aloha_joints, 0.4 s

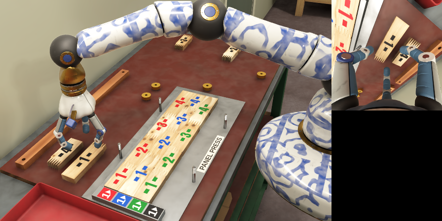R joints -6 67 48 49 -44 77 41, 638 250 93, 0 1 -100, 100 -1 0, 67, tips 0 -42 147, 36 21 146, -36 21 147. Torso joints 561. Base. Camera 89 835 722, 38 -72 -58, -90 -44 -3
[-0.098, 1.174, 0.830, 0.851, -0.760, 1.349, 0.712, 0.47, 0.000, -0.042, 0.147, 0.036, 0.021, 0.146, -0.036, 0.021, 0.147, 0.561, 0.000, 0.000, 0.000]

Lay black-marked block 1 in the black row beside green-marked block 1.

[-0.193, 1.244, 0.809, 0.661, -0.767, 1.424, 0.676, 0.48, 0.000, -0.043, 0.147, 0.036, 0.021, 0.146, -0.035, 0.021, 0.147, 0.561, 0.000, 0.000, 0.000]
